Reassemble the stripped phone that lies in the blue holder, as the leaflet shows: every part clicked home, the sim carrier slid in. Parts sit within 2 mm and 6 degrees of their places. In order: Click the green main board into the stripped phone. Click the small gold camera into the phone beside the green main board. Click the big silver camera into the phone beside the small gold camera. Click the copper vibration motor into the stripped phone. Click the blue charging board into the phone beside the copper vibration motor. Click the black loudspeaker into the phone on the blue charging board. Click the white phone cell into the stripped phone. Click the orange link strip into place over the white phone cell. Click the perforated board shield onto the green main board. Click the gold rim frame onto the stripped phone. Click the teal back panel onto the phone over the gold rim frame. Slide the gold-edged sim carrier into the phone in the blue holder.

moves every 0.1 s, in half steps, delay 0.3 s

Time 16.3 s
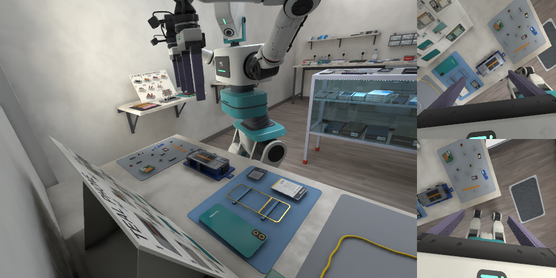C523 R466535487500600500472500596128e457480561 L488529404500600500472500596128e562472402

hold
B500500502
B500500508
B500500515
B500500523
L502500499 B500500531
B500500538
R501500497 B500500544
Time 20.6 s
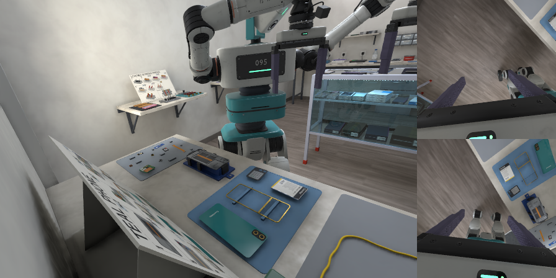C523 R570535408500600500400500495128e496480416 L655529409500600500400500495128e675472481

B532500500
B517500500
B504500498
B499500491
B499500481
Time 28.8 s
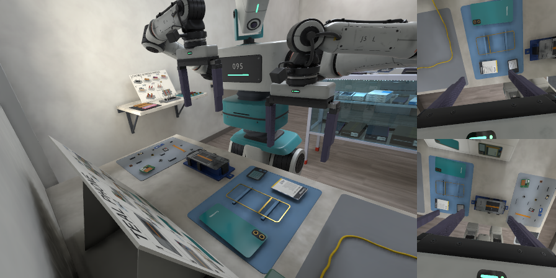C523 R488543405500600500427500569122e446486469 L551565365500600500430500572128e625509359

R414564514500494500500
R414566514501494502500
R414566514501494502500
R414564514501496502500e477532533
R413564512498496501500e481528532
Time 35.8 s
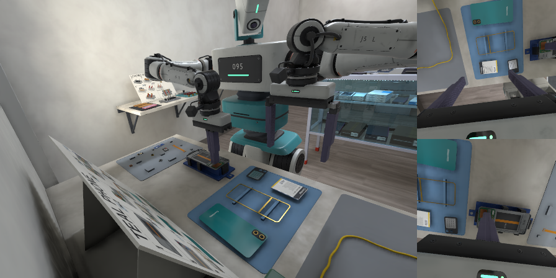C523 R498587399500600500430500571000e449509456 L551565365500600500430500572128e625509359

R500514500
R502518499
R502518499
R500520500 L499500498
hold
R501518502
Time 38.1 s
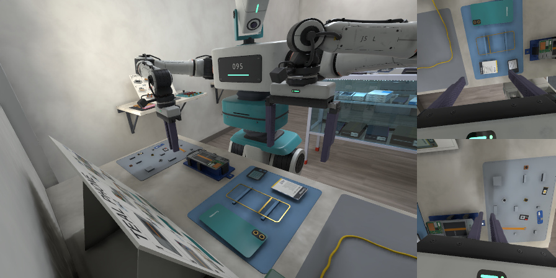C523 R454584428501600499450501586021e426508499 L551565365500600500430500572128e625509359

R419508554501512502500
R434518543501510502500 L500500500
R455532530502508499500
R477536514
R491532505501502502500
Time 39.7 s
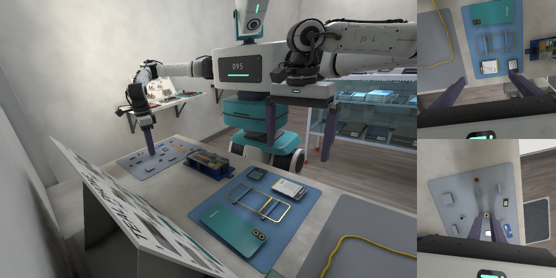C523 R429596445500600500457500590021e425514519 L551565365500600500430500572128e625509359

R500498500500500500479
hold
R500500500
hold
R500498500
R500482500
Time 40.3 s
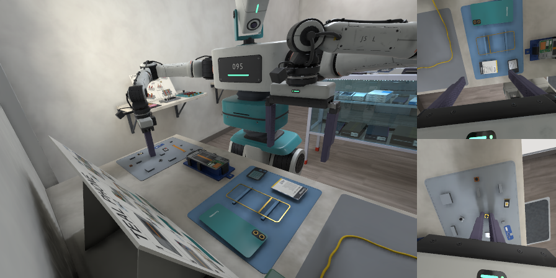C523 R429597445500600500457500590010e425514519 L551565365500600500430500572128e625509359

R503464497
R522450489500498500500
R545446477500494500500e501474477
R568462463500490500500e500476456
R584484455500490500500e502482436
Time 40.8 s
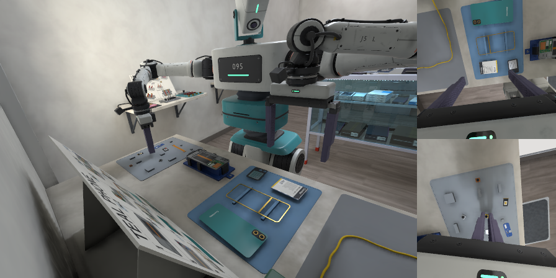C523 R431590444500600500457500590010e425512518 L551565365500600500430500572128e625509359

R590496453500488500500e504490429
R592496453499488498500e508488428
R592494453499488498500
R589494451499488498500
R591496451499488498500
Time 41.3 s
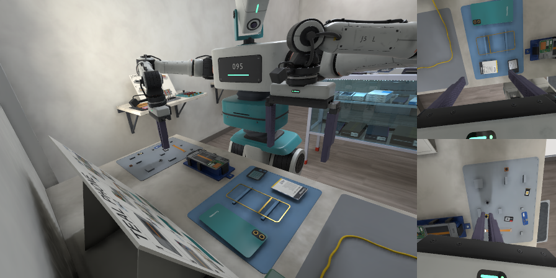C523 R453584432500600500448500585010e426507501 L551565365500600500430500572128e625509359

R591494451499488498500
R590494453500488500500
R590494453500490500500e542492418
R590496453497490499500e548492423
R590496453497488499500e550498429
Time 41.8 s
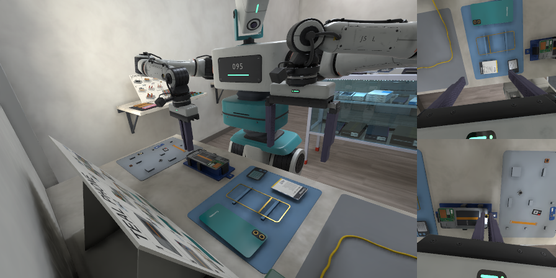C523 R479583419500600501438499579010e434505477 L551565365500600500430500572128e625509359

R582498456499488498500e552500434
R568504463499490498500
R541518478
R518526490
R505518496
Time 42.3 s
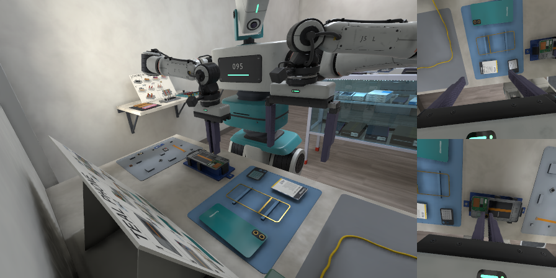C523 R502582407500600501430499572010e448504458 L551565365500600500430500572128e625509359

hold
hold
hold
R501508502
R501514502500498500510
R501510502500498500508
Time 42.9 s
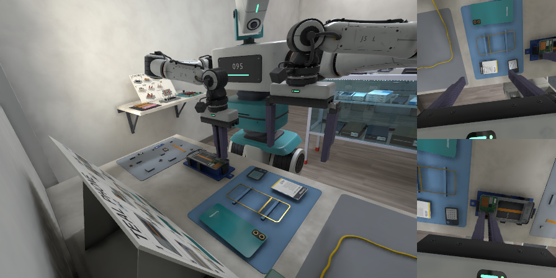C523 R504586405500600500430500572010e449507456 L551565365500600500430500572128e625509359

hold
hold
hold
R500492500
R500484500500500500482
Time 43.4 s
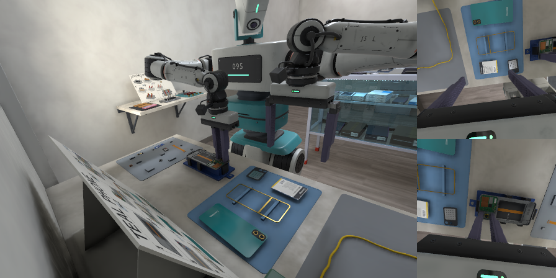C523 R504588406500600500430500571018e449508456 L551565365500600500430500572128e625509359

R500488500
hold
hold
hold
R500506500
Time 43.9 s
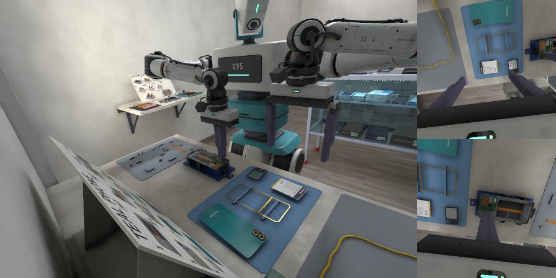C523 R504586406500600500430500571000e449507456 L551565365500600500430500572128e625509359

R500514500
R500516500
R500516500
hold
R500516500
hold
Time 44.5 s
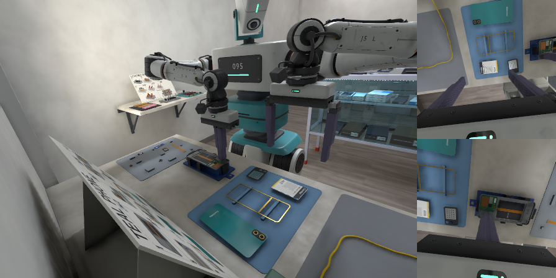C523 R504587406500600500430500571000e449508456 L551565366500600500430500572128e625509359

hold
R500496500
R494480502500502500524
R470470512500512500500
R442472523500522500500e464478544
R422486530500528500500e452482560
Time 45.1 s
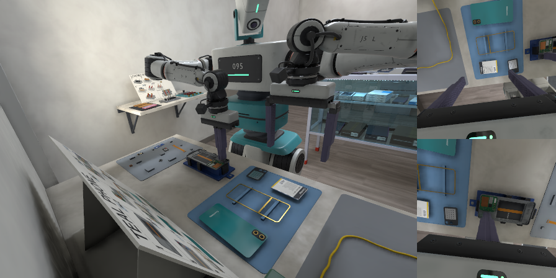C523 R504586406500600500430500571000e449507456 L551565365500600500430500572128e625509359

R409498537500534500500
R405504538500536500500
R405504538500536500500
R405506538503534501500
R405506538503534501500
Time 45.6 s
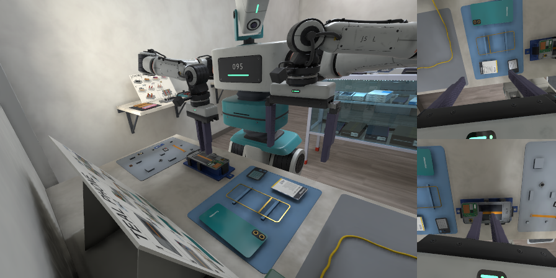C523 R485582413500600499450501586024e436504473 L551565365500600500430500572128e625509359

R405506538500536500500e475500571
R405506538500536500500
R411506536501534502500
R418512533503532501500
R440524522501522502500
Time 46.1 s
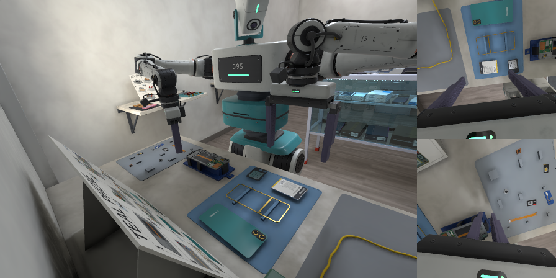C523 R458584424501600499482501598024e427506494 L551565365500600500430500572128e625509359

R465534514501512502500
R483536506
R494532502
R500520500500500500500
hold
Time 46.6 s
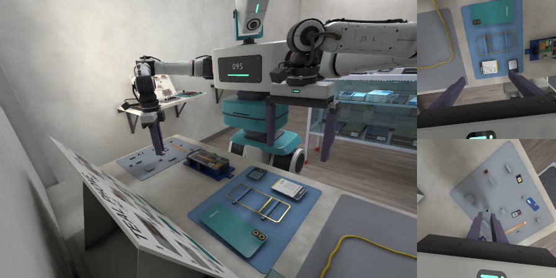C523 R442590431500600500503500600024e425510503 L551565365500600500430500572128e625509359

R500500500
hold
R500500500
R500506500
R499514498500498500500
R499518498
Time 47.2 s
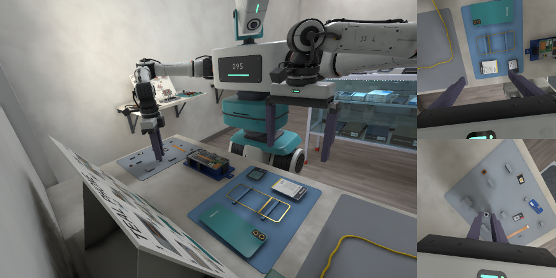C523 R441593431500600500503500600024e425511503 L551565365500600500430500572128e625509359

R500516500e501500496
hold
R500502500
hold
R500500500500500500483
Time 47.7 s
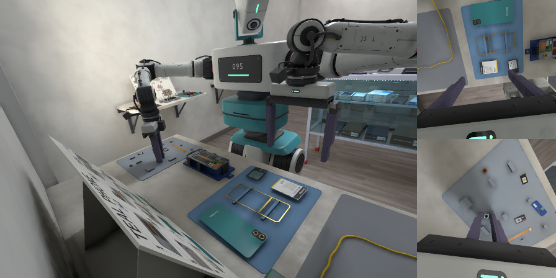C523 R441597431500600500503500600024e425512502 L551565365500600500430500572128e625509359

hold
hold
hold
hold
hold
R500490500
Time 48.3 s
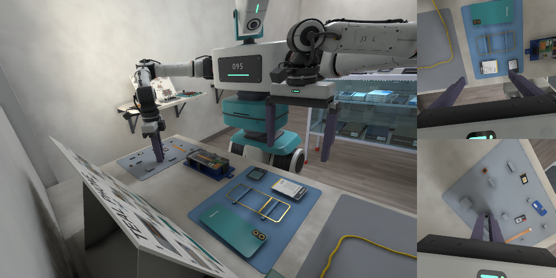C523 R441597431500600500503500600013e425512502 L551565365500600500430500572128e625509359

R500474500
R509456497500504500500
R526440489500508500500
R548446480500516500500
R574470469500524500500e513476449
R590490462500530500500e518480433
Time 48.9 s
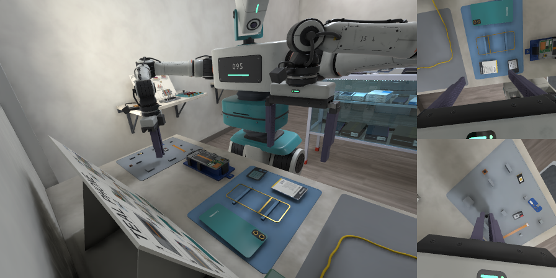C523 R444588429500600500506500600013e426508502 L551565365500600500430500572128e625509359

R596496460500532500500e522486427
R594496458499532498500e527490428
R594496460499532498500 Le501494502
R594494460499532498500
R594494460497532499500
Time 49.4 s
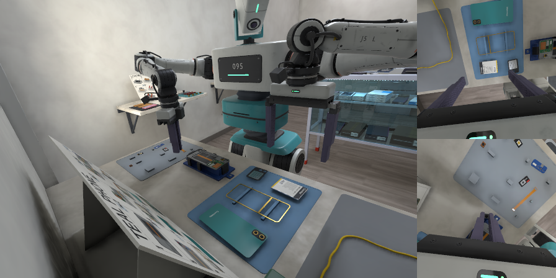C523 R468583419499600500533500594013e431503484 L551565365500600500430500572128e625509359

R583496464497528499500
R563498473500520500500
R553498480499514498500e546452461
R549498482499514498500e572394470
R550498479500518500500e602376470
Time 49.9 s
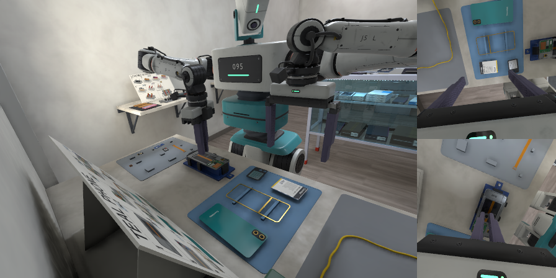C523 R491582410500600500557500582013e442501465 L551565365500600500430500572128e625508359

R557500475500524500500e625392469
R551508475498520501500e611432472
R530522484497510499500e563476479
R511524494e523500488
R502512499
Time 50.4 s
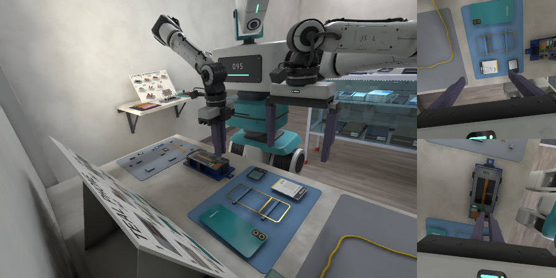C523 R506583403499600500570500571013e470475456 L551565365500600500430500572128e625508359

R500502500500500500500
hold
hold
R500508500
R503516501500500500510
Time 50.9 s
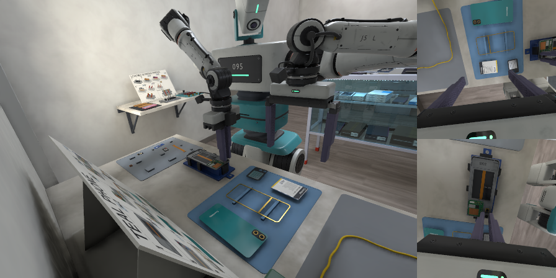C523 R507586403500600500571500570013e473475454 L551565365500600500430500572128e625509359

R502512499500500500508
hold
hold
hold
hold
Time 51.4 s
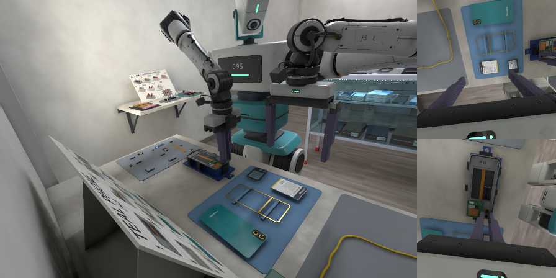C523 R507588403500600500571500570013e473476453 L551565365500600500430500572128e625509359

R501498502
R501492502
R500484500500500500486
R499488498
R501496496
R503500497
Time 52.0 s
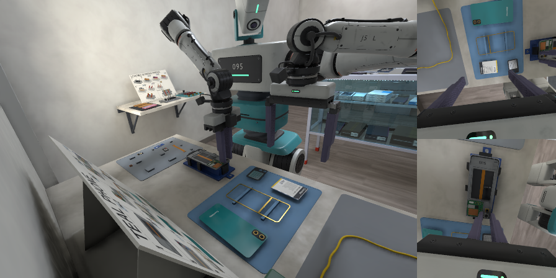C523 R507586403500600500571500570004e473475454 L551565365500600500430500572128e625509359

hold
hold
R500500500500500500495
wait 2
R500508500
R500514500
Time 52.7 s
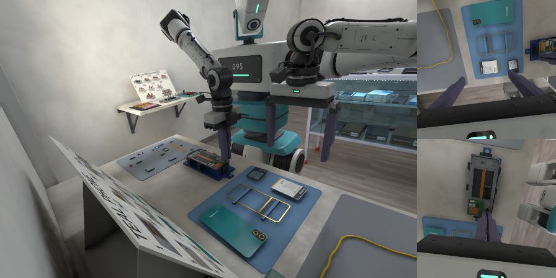C523 R508586402500600500571500570004e473475454 L551565365500600500430500572128e625509359

R500516500
R500516500e509502495
hold
R500516500
hold
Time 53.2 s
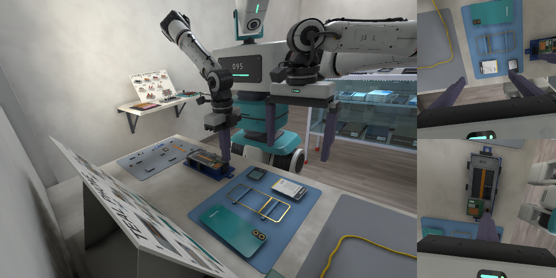C523 R508587402500600500571500570000e474476453 L551565366500600500430500572128e625508359

hold
R498496501
R492478503500496500523
R463470508500482500500
R432474516500468500500
R410488521500458500500
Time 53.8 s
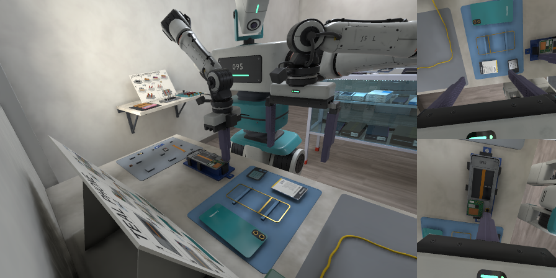C523 R507585403500600500571500571000e473475454 L551565365500600500430500572128e625509359

R401500525500452500500e425510548
R397504526500450500500e428516551
R397504526500452500500e433520552
R397506526501452502500e439524552
R397506526501450502500e446526552
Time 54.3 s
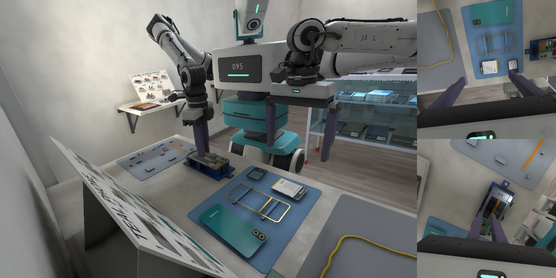C523 R483582408500600499537500593023e454477467 L551565365500600500430500572128e625508359

R396504524501450502500
R396504524501450502500e446546554
R397506526501452502500
R397506526500452500500
R398504523500450500500
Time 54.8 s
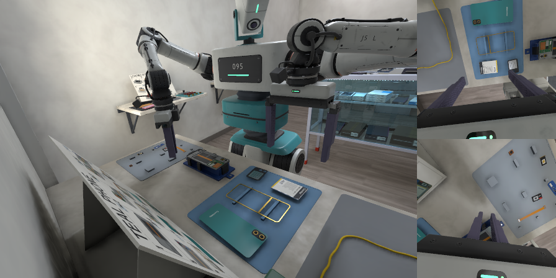C523 R454583415500600500490501600023e438486483 L551565365500600500430500572128e625509359

R398504523501450502500
R396506524501450502500e484526527
R403508524501452502500e487522519
R422518520501462502500e491522511
R444528514501472502500
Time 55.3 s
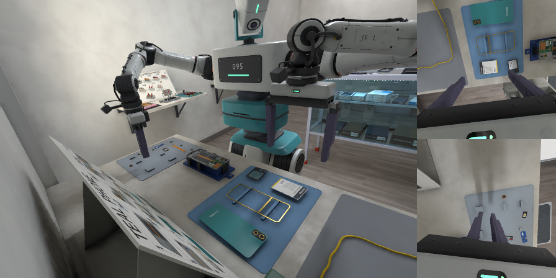C523 R425585422501600500446501584023e430495494 L551565365500600500430500572128e625508359

R468534506501484502500
R488532502
R497520499
hold
hold
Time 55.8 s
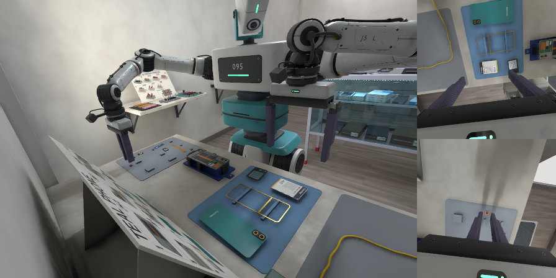C523 R412592426500600500429500570023e428502495 L551565365500600500430500572128e625509359

hold
R500508500
R500516500
R500518500
R500516500
hold
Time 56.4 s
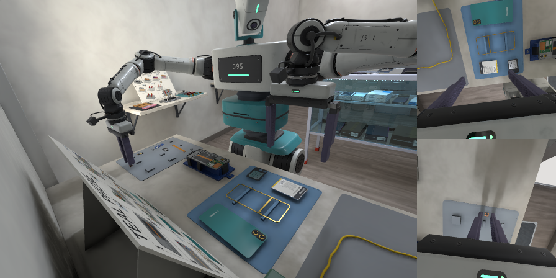C523 R411594426500600500429500570023e428503495 L551565365500600500430500572128e625509359

hold
R498500501500498500483
hold
R500500500
hold
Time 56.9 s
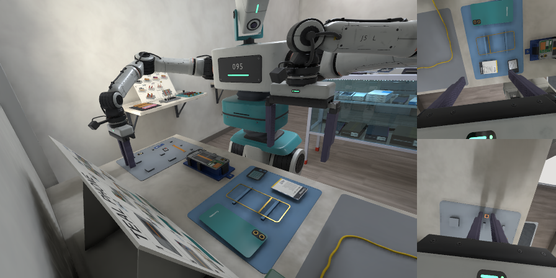C523 R411597426500600500429500570023e428504494 L551565365500600500430500572128e625509359

hold
hold
R500498500
R500482500
R504466501
R528456501e504470513
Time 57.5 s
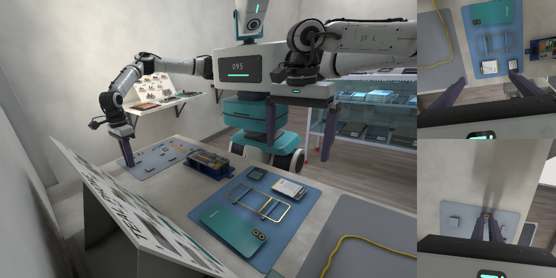C523 R411597426500600500428500570012e428504494 L551565365500600500430500572128e625509359

R558458502e507462515
R581470503500502500500e508466510
R594484503e508474504
R598490503e508476497
R600492503e508478493
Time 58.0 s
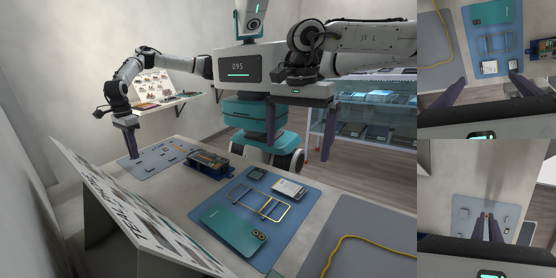C523 R423587426499600500429500570012e429496498 L551565365500600500430500572128e625509359

R600492503e511478488
R602492502e514478479
R602490502501502497500e516478473
R600490503e517478469
R600490503e520478466
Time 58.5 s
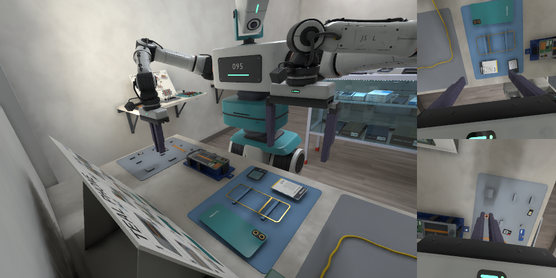C523 R450584427499600500429500570012e432489494 L551565365500600500430500572128e625508359

R598492503e525478460
R590496504
R575502503
R547516501
R521524499
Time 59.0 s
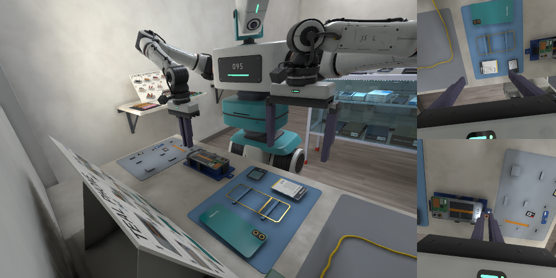C523 R477582428499600500430499571012e439483484 L551565365500600500430500572128e625508359

R506518500
hold
hold
hold
R500508500
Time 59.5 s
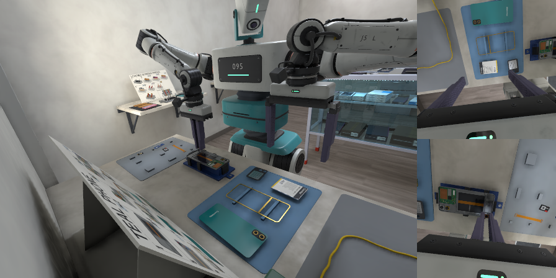C523 R484586428500600500430500571012e441484479 L551565365500600500430500572128e625508359

R501514502500500500510
R501512502498500501508
R500504500
hold
hold
hold
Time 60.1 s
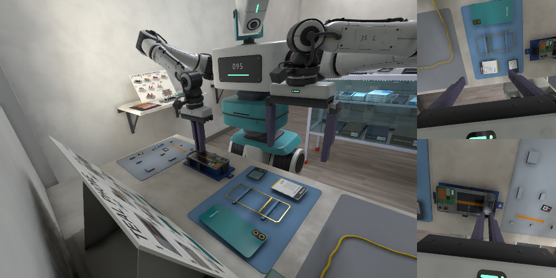C523 R484588428500600499430500571012e440485478 L551565365500600500430500572128e625508359

hold
R500494500
R497490499500500500487
R495492497
R494496496
R496500495
